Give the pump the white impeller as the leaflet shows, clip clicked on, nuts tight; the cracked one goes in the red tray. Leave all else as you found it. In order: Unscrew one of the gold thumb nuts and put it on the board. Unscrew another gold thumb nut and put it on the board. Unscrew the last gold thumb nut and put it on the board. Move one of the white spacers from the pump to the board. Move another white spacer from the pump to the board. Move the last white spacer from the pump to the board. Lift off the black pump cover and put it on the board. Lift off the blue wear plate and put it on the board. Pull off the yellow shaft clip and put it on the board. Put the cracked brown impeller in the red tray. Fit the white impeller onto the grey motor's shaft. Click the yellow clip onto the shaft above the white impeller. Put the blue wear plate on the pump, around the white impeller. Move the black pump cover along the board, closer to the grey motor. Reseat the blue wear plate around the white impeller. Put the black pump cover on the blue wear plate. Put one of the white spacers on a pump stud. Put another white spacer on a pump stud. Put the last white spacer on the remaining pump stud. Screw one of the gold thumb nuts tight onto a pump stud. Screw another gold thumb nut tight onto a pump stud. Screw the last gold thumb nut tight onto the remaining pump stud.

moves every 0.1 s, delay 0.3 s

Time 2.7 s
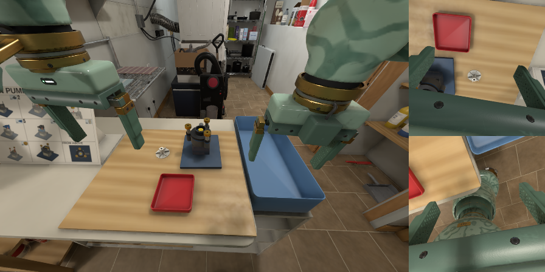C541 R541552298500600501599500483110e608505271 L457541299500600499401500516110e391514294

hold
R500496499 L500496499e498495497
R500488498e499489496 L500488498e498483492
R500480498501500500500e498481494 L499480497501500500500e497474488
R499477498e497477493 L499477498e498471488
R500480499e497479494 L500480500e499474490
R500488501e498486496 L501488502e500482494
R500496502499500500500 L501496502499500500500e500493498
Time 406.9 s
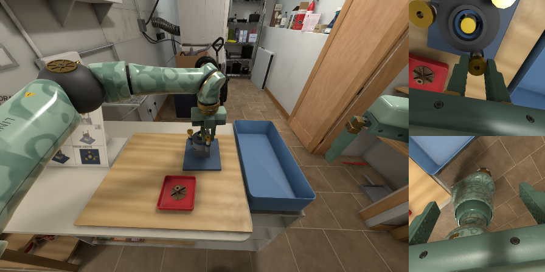C541 R579552293500600500588501453110e631514244 L505585349500600499600500497022e441523317

L500499500501561501500
L500499500501561501500
L500499500501561501500
L500499500500561501500
L500499500500561501500
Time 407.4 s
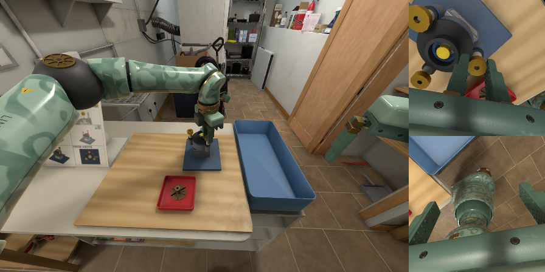C541 R579552293500600500588501453110e631514244 L505585349500600499540499408022e442520316

L500499500500561501500
L500499500500561501500
L500499500500561501500
L500499500500559501500
L500499500500551501500
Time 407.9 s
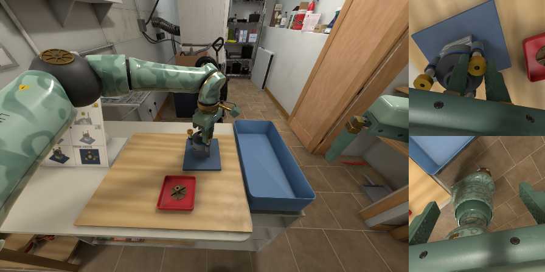C541 R579552293500600500588501453110e631514244 L505585349500600500435500424022e442519316

L500499500500540501500
L500499500500523501500
L500499500500509501500
hold
hold
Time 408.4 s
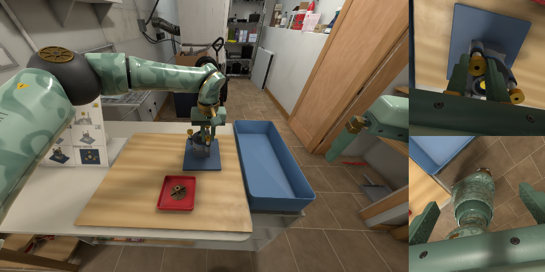C541 R579552293500600500588501453110e631514244 L505586349500600500400501506022e442518315

L500499500500499501510
L500499500500499501509
L500499499500500500500
hold
L499500499501498500500
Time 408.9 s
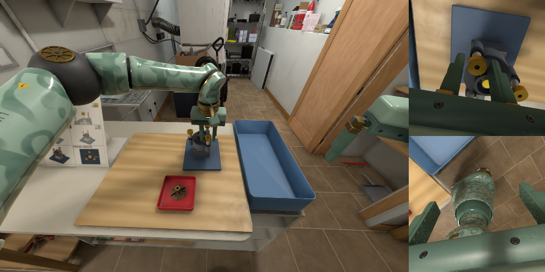C541 R579552293500600500588501453110e631514244 L505585350500600499400500507032e443518315

L499500500501485500500
L500499500500471500500
L500499499500457500500
L500500499500448499500
L500500499500444499500
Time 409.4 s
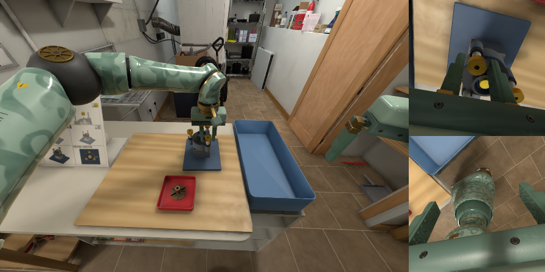C541 R579552293500600500588501453110e631514244 L505585350500600500400500493031e442518315

L499499500500443499500
L500499499501443499500
L500500499501443499500
L500500499500443499500
L499500500500443499500
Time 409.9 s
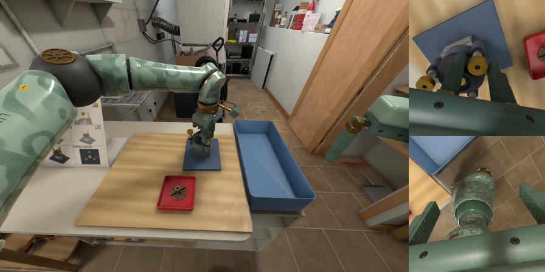C541 R579552293500600500588501453110e631514244 L505585350500600500449500414031e442519316

L499499500500443500500
L500499499500443500500
L501499499501443499500
L500500499501444499500
L499500500500444499500
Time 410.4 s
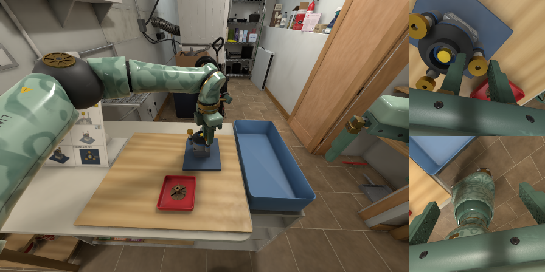C541 R579552293500600500588501453110e631514244 L505585349500600500550500413031e442520316

L500500500500443499500
L500499499500443500500
L500499499500443500500
L500499499501443499500e499507502
L500500500501443499500
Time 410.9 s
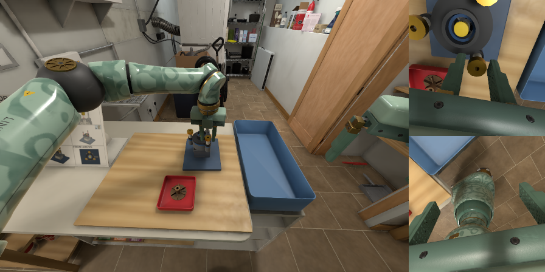C541 R579552293500600500588501453110e631514244 L505585349500600500600500499031e441522316

L500500499500443499500
L500500500500445500500
L500500499500452500500
L500500499500462499482
L499499499500479499500
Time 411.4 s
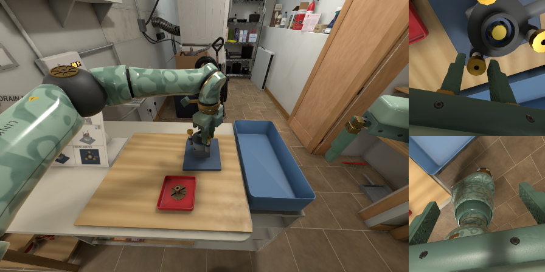C541 R579552293500600500588501453110e631514244 L505585349500600500550500586031e441525317

L499499500500493500500
hold
L499499500500504500500
L499499500500524500500
L499499500500545501500
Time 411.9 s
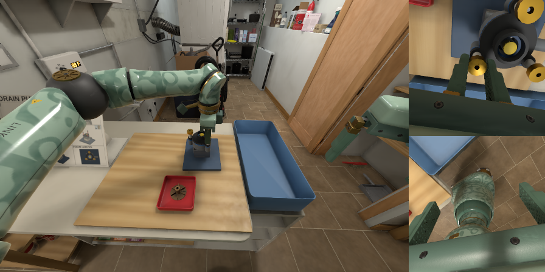C541 R579552293500600500588501453110e631514244 L505586349500600500507500600022e440527317

L499499500500556501500
L499499500500558501500
L499499500500558501500
L499499500500558501500
L499499501500558501500
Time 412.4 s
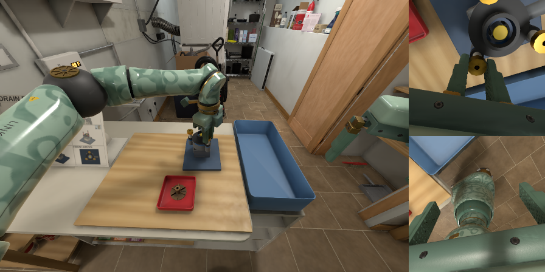C541 R579552293500600501588501453110e631514244 L505586349500600500566500575022e440525317

L500499501501558501500
L500499501501558501500
L500499501501558501500
L500499501501558501500
L500499501501558501500
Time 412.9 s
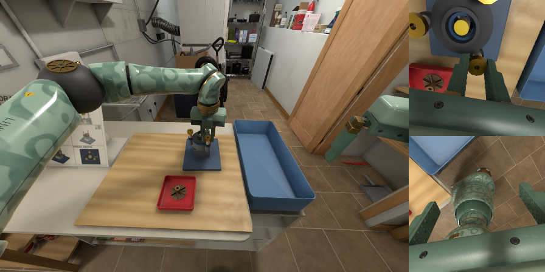C541 R579552293500600501588501453110e631514244 L505586349501600499595499469022e441522317

L500499501501558501500
L500499500501556501500
L500499500501544501500
L501499500501532501500
L501499500501525501500
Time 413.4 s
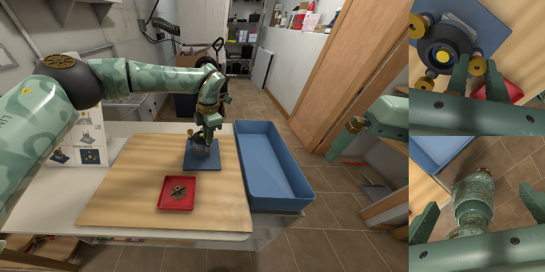C541 R579552293500600500588501453110e631514244 L505586349500600499530499405022e441521316

L501499500501524500500
L500499500500524500500
L500499500500524500500
L500499500500524500500
L500499500500522500500
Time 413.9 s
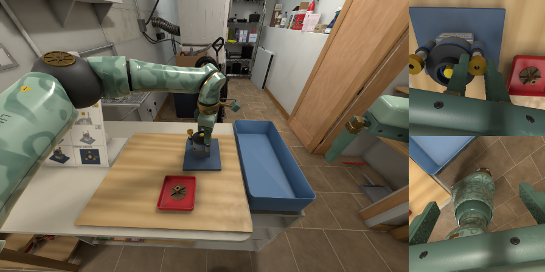C541 R579552293500600500588501453110e631514244 L505586349500600500471500404022e442519316

L500499500500515500500
hold
hold
hold
L500499500501501500512
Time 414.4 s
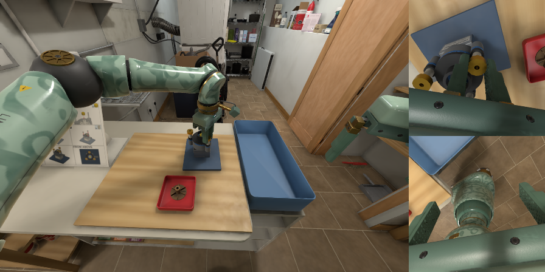C541 R579552293500600500588501453110e631514244 L505586349500600499444500417022e442519316

hold
L500499499
hold
L500494499
L500485499
L499473500500499500500
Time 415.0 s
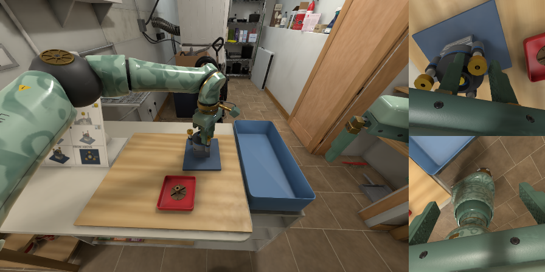C541 R579552293500600500588501453110e631514244 L505586349500600500444500417034e442519316

L496463500500498501500
L484461500500492501526
L466465501500483500500
L449472502500475499500
L439480502499469500500
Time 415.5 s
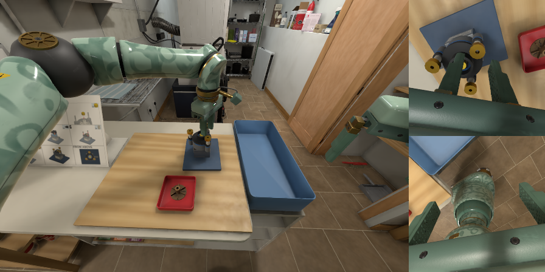C541 R579552293500600500588501453110e631514244 L502571350500600500448500415036e440511313

L438485502499469500500
L443487502500471500500
L452489501500475501500
L463492501500481501500
L475495501499487501500
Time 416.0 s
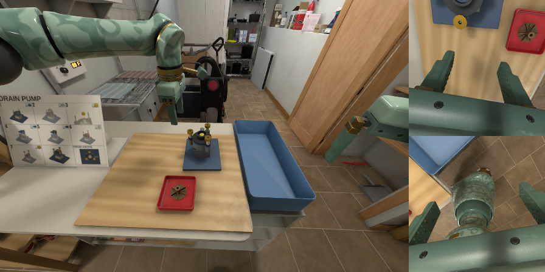C541 R579552293499600500588501453110e631514244 L476561351501600500491500400060e421506308

L485496500499492500500
L491498500500496500500
hold
hold
hold
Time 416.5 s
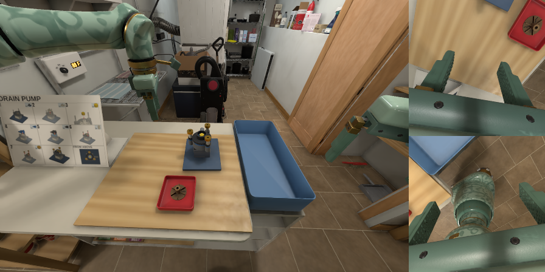C541 R579552293500600500588501452110e631514244 L461558351500600500518500402060e408505302

hold
L500499499
hold
hold
hold
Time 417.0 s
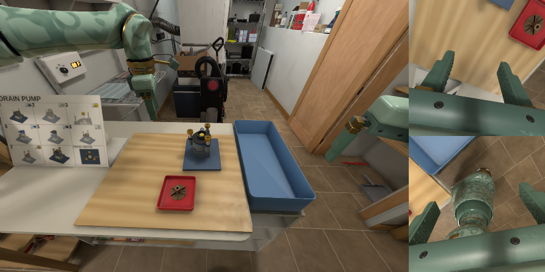C541 R579552293500600500588501453110e631514244 L461558351500600500518500402060e408505302

hold
hold
hold
hold
hold
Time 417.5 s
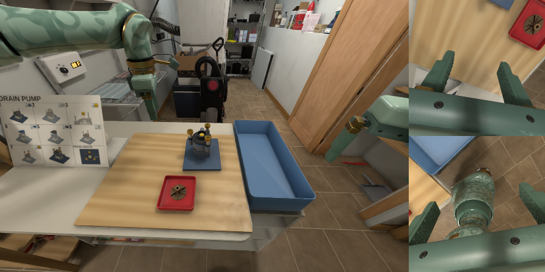C541 R579552293500600500588501453110e631514244 L461558351500600500518500402060e408505302

done
